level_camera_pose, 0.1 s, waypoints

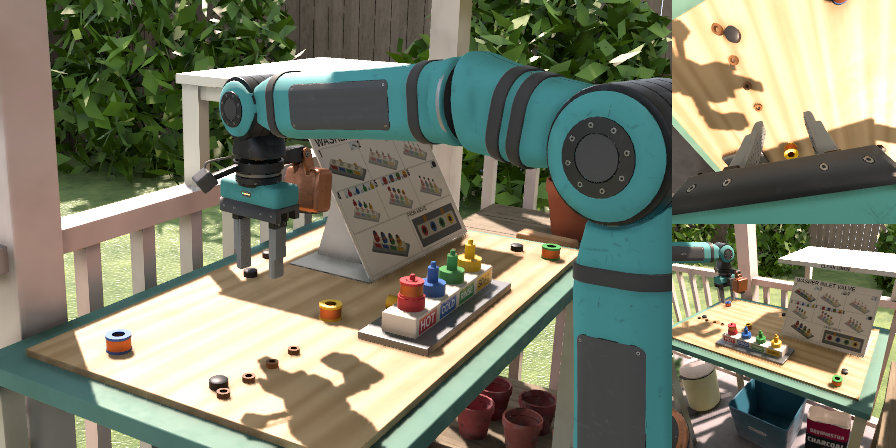R -99 386 1140, 1 100 -1, -77 1 64, 54. Base. Camera 517, 1 27 96, 100 -2 0
R475597535501600499423501564054 B500500500

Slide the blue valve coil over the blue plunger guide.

R447600530500600500424500565054
